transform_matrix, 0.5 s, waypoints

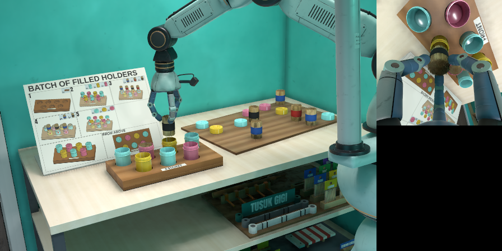R 476 423 153, 1 0 -100, -42 91 0, 35, tips 0 -26 147, 22 13 147, -22 12 146. Base. Camera -816 958 602, 86 -40 -33, -44 -90 -5
matrix: -0.909 -0.416 0.013 0.476 -0.416 0.909 0.003 0.423 -0.012 -0.003 -1.000 0.153; gripper: 0.035; thumb: 0.000 -0.026 0.147; index: 0.022 0.013 0.147; middle: -0.022 0.012 0.146
base: 0.000 0.000 0.000

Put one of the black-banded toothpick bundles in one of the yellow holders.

matrix: -0.909 -0.416 0.021 0.475 -0.416 0.909 -0.006 0.424 -0.017 -0.014 -1.000 0.114; gripper: 0.021; thumb: 0.000 -0.013 0.142; index: 0.006 0.003 0.139; middle: -0.005 0.003 0.139
